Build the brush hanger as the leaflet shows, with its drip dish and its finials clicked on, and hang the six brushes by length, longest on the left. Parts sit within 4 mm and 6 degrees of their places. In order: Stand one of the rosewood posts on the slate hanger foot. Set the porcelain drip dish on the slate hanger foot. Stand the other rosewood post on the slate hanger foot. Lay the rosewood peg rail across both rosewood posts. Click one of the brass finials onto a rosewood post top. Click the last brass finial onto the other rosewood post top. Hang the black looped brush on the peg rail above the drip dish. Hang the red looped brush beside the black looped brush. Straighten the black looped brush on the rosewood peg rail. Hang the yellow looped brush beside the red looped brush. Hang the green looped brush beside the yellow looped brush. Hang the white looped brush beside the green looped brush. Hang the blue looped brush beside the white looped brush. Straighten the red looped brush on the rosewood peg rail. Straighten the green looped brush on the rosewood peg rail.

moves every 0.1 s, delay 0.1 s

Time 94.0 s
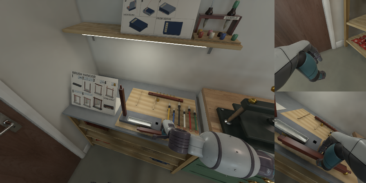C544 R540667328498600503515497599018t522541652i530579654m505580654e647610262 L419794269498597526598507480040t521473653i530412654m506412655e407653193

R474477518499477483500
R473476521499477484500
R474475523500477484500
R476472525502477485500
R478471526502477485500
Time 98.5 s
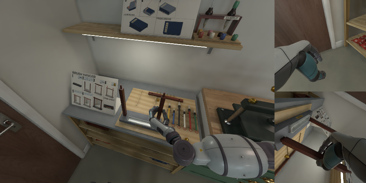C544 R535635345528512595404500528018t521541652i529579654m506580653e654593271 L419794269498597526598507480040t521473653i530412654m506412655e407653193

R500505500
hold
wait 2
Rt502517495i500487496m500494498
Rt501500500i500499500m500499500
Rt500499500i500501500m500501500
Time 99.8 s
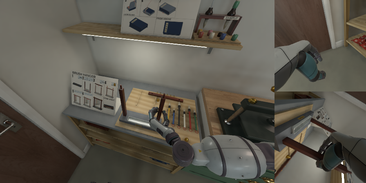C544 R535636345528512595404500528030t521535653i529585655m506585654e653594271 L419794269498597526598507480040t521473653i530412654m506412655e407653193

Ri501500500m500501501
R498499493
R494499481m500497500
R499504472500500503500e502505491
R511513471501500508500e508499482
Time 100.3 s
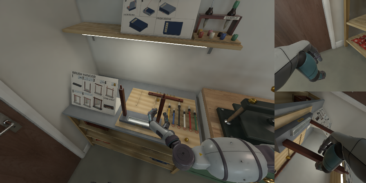C544 R534636339528513595404498528035t521531653i530585655m506586654e653595269 L419794269498597526598507480040t521473653i530412654m506412655e408653193

R525521479501501512500t500499500i500501500m500501500
R534525490500501516500
R537526499498501518500
R536525506496501519500
R534522512494501520500
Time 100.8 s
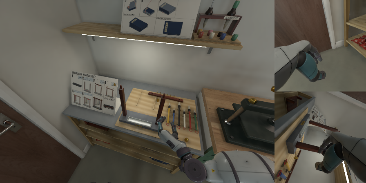C544 R550648334524523594409472530036t521530653i530586655m506586654e661588257 L419794269498597526598507480040t521473653i530412654m506412655e407653193

R533518517492502522500
R531515523489503522500
R529513528486504522500e507480499
R525509534484506522500
R521506539482507521500
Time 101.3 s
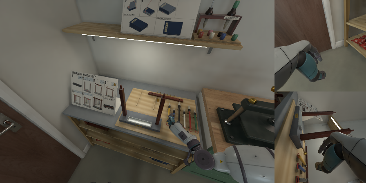C544 R565657347515550585427447544036t521530653i530586655m506586654e665579254 L419794269498597526598507480040t521473653i530412654m506412655e407653193

R515504541481508520500
R511501542481509518500
R508499543482509515500
R505497542483510513500e495496521
R502497541483510511500e493497525
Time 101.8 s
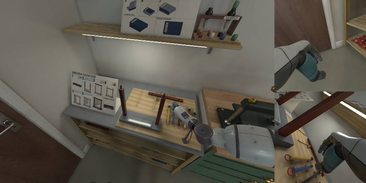C544 R570660368507578562453448571036t521530653i530586655m506587654e664576261 L419794269498597526598507480040t521473653i530412654m506412655e407653193

R500496541484511510500e491498529
R498497541485512509500e488500532
R498497542485513507500e485500536
R496497544485515506500e480501541
R494498546484517506500e475502546
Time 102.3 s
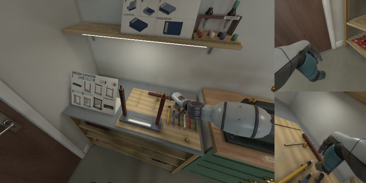C544 R569659389505593536478465591036t521530653i530586655m506587654e657576278 L419794269498597526598507480040t521473653i530412654m506412655e407653193

R492499549484519505500e470503550
R491501550485521504500e464505552
R491504546486522503500e461507550
R492506542487522503500e460508545
R494512531489520503500e465510535
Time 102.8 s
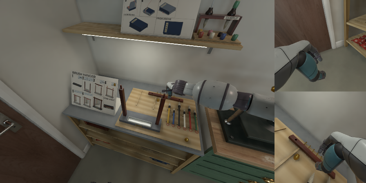C544 R565660412504600508515491598036t521530653i530586655m506587654e639578303 L419794269498597526598507480040t521473653i530412654m506412655e408653193

R497519519493515504500e474512522
R500520508496510503500
R501511502
hold
hold
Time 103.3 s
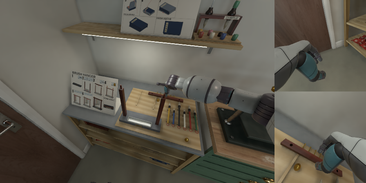C544 R563666417500600500530500595036t521530653i530586655m506587654e631582309 L419794269498597526598507480040t521473653i530412654m506412655e407653193

hold
R504507500500499500500
R508514501500498500500
R508517501
R504515500500499501500
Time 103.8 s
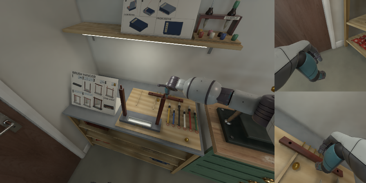C544 R566671417501600500529500596036t521530653i530586655m506587654e632583308 L419794269498597526598507480040t521473653i530412654m506412655e407653193

R500513500
R500512500
R499508500
hold
hold
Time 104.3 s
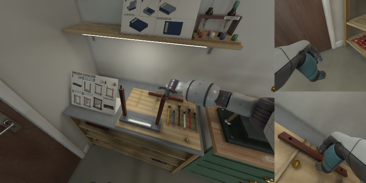C544 R566676417500600500528500596037t521530653i530586655m505587654e631586307 L419794269498597526598507480040t521473653i530412654m506412655e407653193

Rt500501500i500498500m500498500
Rt500504500i500495500m500495500
Ri500495500
Rt500504500i500495500m500495500
R500500500t500503500i500495500m500495500
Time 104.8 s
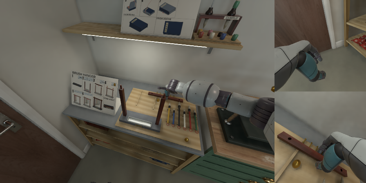C544 R566676417500600500528500596028t521533653i530581655m505582654e631586307 L419794269498597526598507480040t521473653i530412654m506412655e407653193

Rt500503500i500494500m500495500
Rt500503500i500494500m500495500
Rt500505499i500495498m501498499
Rt502520494i500488495m501495497
Rt504534488i500480492m501491496
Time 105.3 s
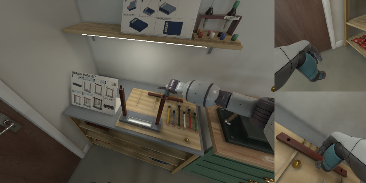C544 R566676417500600500528500596022t522535653i530577654m506578654e631586307 L419794269498597526598507480040t521473653i530412654m506412655e407653193

Rt504536486i499477491m500489495
Rt504536486i499476491m500488495
Rm500487495
hold
Rt503529489i499479492m501490496
R500498500t503525492i499483494m501491497
R500487500e504491501
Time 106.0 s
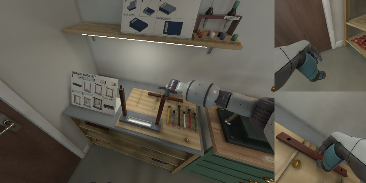C544 R566676417500600500528500596020t521537652i530577654m506578654e631586307 L419794269498597526598507480040t521473653i530412654m506412655e407653193

R500473500500498500500e507485500
R496464498500489499500t503527491i500481493e512479497
R491463494499480499500t503531489i500479492m500490496e515477495
R484466489498474499500t504534487i499477491m500488495e515478495
R478467485498472499500t504536486i499476490e513478496
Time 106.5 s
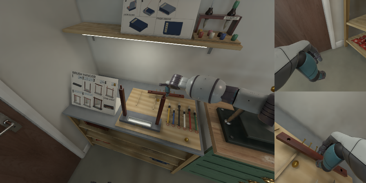C544 R563661415501600500510500600020t522537653i530577655m506578654e637576306 L419794269498597526598507480040t521473653i530412654m506412655e407653193

R474468482498472498500
R472469480497472498500
R470471478497472499500
R469471477497472499500
R469471475497473499500
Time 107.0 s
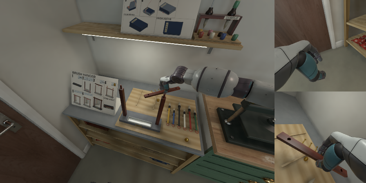C544 R550645405506600499461503592020t522537653i530576654m505577654e641567305 L419794269498597526598507480040t521473653i530412654m506412655e407653193

R469471475497473500500e500482504
R470471475497473501500e499483505
R471470476497472501500e497485506
R472472475497472500500
R472470476498472500500
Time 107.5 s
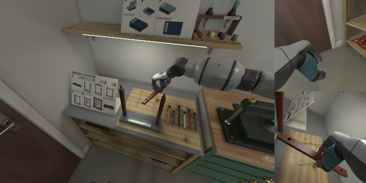C544 R535631392508600499422507562020t522537653i530576654m505577654e640559308 L419794269498597526598507480040t521473653i530412654m506412655e407653193

R473470476498472501500
R474470476497472501500
R475470476497472501500
R475469477497471501500e486492514
R476469478498471502500e484492516
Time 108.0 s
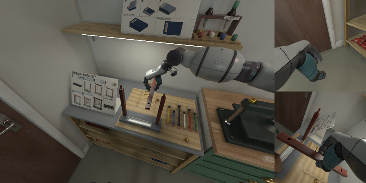C544 R522616379508600502402507518020t522537653i530576654m505577654e635556313 L419794269498597526598507480040t521473653i530412654m506412655e407653193

R478468479498471502500e483493517
R479471479498471501500e480496518
R481469481498471501500e478495519
R481470482498470501500e476494519
R482473483498470501500e474495520
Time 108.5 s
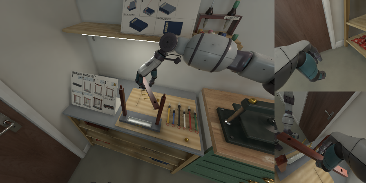C544 R512599369504600504406505466020t522537653i530576654m505577654e626553321 L419794269498597526598507480040t521473653i530412654m506412655e407653193

R484474484498471502500e473494519
R486476486498471502500e473494518
R487480487498471501500e471495519
R488483488499470501500e469495519
R489488490499470501500e470497517
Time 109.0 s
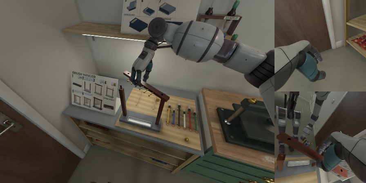C544 R504588361499600503435502424020t522537653i530576654m505577654e612550330 L419794269498597526598507480040t521473653i530412654m506412655e407653193

R491494492499471500500e471499515
R494509495499478500500e477505511
R497518498500485499500e485508507
R500514499500492499500e492506503
Re497502501
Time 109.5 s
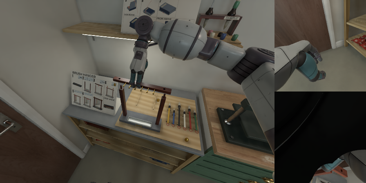C544 R501590358497600502470501405020t522537653i530576654m505577654e603552334 L419794269498597526598507480040t521473653i530412654m506412655e408653193

hold
R499500500
R499501500
R501502499499500500500
R503504498
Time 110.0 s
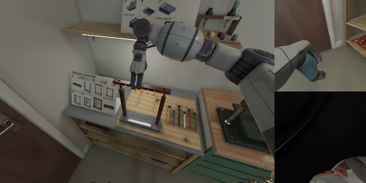C544 R501591358497600502471501404020t522537653i530576654m505577654e603552334 L419794269498597526598507480040t521473653i530412654m506412655e408653193

R504505497499501501500
R504504497499501501500
R503502497
hold
hold
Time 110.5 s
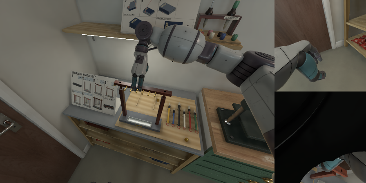C544 R503593356496600500470499405020t522537653i530576654m505577654e605554333 L419794269498597526598507480040t521473653i530412654m506412655e407653193

hold
R500500501
R500500501500499500500
R500502501
R500503500
R500504500
